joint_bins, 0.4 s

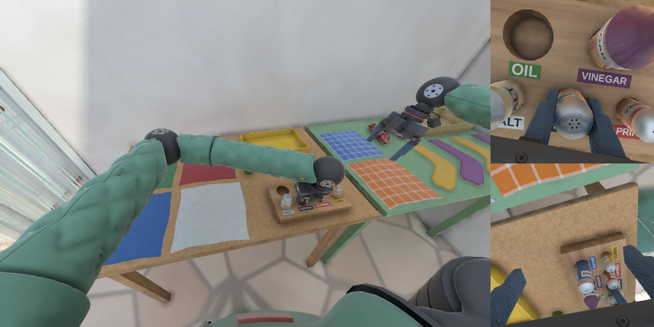R joints 77 100 -74 114 109 -87 -72, 522 -638 213, 2 29 -96, -100 5 0, 110. L joints 80 -6 -96 110 -115 94 -69, 466 -327 58, 25 -3 -97, -9 -100 0, 32. Torso joints 626. Base. Head -12 42. Camera 141 -27 591, 72 -15 -68, -21 -98 -1

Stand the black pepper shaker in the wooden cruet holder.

128 128 128 128 128 128 128 255 128 128 128 128 128 128 128 112 128 128 128 128 128 128
